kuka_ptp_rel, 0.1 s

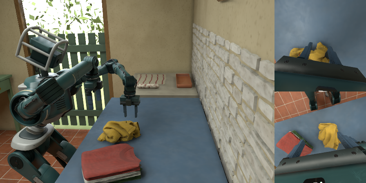R joints 123 34 -89 112 -57 97 -99, 339 -96 1020, 0 0 -100, 0 100 0, 110. L joints 107 23 -104 88 106 -84 -31, 487 78 874, -1 0 -100, 100 -5 -1, 53. Torso joints 259. Base. Camera 736 -1164 1449, -15 93 -32, 99 15 -4

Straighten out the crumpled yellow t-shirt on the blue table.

R: PTP_REL {A1 -0.01, A2 0.02, A3 0.00, A4 -0.05, A5 0.01, A6 0.03, A7 -0.05}
L: PTP_REL {A1 -0.37, A2 -0.77, A3 -1.24, A4 0.02, A5 -0.22, A6 1.59, A7 0.45}
L: GRIP(50.3)
